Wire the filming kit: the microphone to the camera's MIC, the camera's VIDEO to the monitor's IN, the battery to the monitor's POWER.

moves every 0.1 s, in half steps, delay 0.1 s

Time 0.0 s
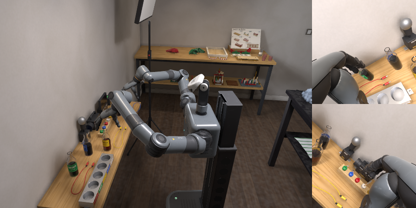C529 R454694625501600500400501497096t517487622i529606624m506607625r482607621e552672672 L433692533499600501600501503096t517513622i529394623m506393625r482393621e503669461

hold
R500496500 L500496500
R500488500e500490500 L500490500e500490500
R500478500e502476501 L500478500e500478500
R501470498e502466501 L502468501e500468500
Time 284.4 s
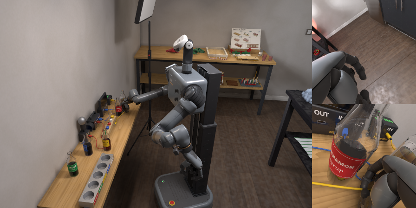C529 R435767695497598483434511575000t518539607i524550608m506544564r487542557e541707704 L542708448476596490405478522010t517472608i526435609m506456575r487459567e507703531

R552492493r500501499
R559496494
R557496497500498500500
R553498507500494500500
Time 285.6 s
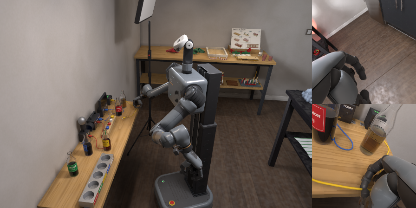C529 R462765709501598482418511557000t517539607i524550608m506545563r486543556e566684712 L542708448476596490405478522010t517472608i526435609m506456575r487459567e507703531

R498504558500480500500
R493504553500480500500
R491504550500482500500
R488506545500484500500
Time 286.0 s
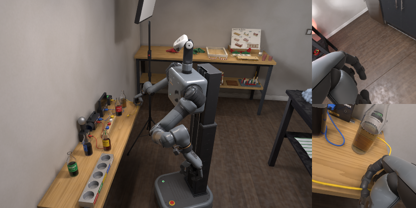C529 R462766722504598482410511542000t517539607i524550608m506545563r486543556e561673719 L542708448476596490405478522010t517472608i526435609m506456575r487459567e507703531

R488506536502486501500
R490502524502490501500
R494500515
hold
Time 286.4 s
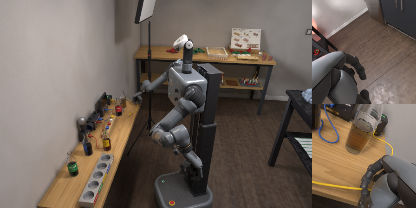C529 R459767730505598483406511533000t517539607i524550608m506545563r486543556e553666724 L542708448476596490405478522010t517472608i526435609m506456575r487459567e507703531

hold
hold
hold
R500502500t501505498i500495497m500500501r500500501
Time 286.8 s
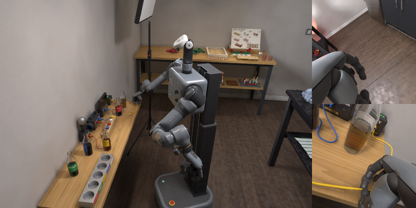C529 R459767731506598483406511532000t517539607i524550608m506545563r486543556e552666724 L542708448476596490405478522010t517472608i526435609m506456575r487459567e507703531

R500506500t500500499i500502499m500499504r500499504
Rt500492500i501511500m500500507r500497507
Rt499489501i501514500m500499509r500499506
R501492498t500489501i501513501m500500506r500500506
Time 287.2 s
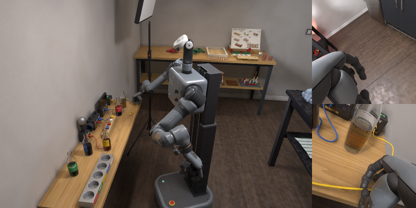C529 R459768731506598483406511532000t517537607i525554608m506544567r487541560e552666724 L542708448476596490405478522010t517472608i526435609m506456575r487459567e507703531

R500482494t500494501i501507501m500499505r500500504
R498470488t500498500i500502500r500499503
R495460481500502500500
R494466467497510501500e531522487
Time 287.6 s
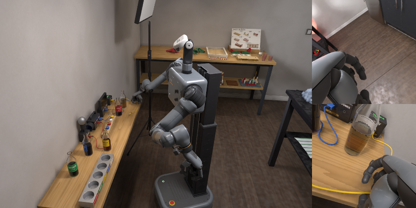C529 R459764730505598483406511533011t517527608i526566609m506544574r487540566e553664724 L542708448476596490405478522010t517472608i526435609m506456575r487459567e507703531

R489474452497518503500
R484486438496524505500
R479494429495528507500
R479498423493532506500
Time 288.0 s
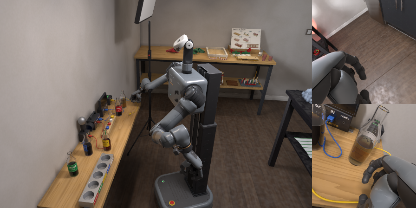C529 R456758720501598481411510544011t517527608i526566609m506543575r487540567e561673719 L542708448476596490405478522010t517472608i526435609m506456575r487459567e507703531

R479500423493532506500
R481504425495530507500
R483510430496526505500e490564461
R486522443497516503500
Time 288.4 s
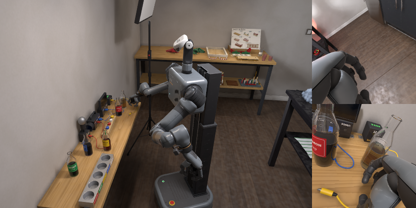C529 R452758703491597478423508564011t517527608i526566609m506543575r487540567e563692709 L542708448476596490405478522010t517472608i526435609m506456575r487459567e507703531

R490530455497508501500
R495528470
R499520482
R499510493
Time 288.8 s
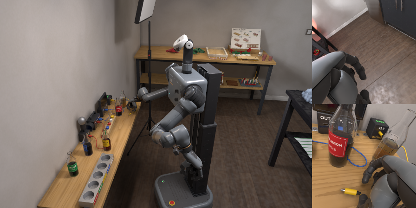C529 R449763693488597477429508570011t517527608i526566609m506543575r487540567e560700704 L542708448476596490405478522010t517472608i526435609m506456575r487459567e507703531

hold
hold
R502500501
hold
R499504502
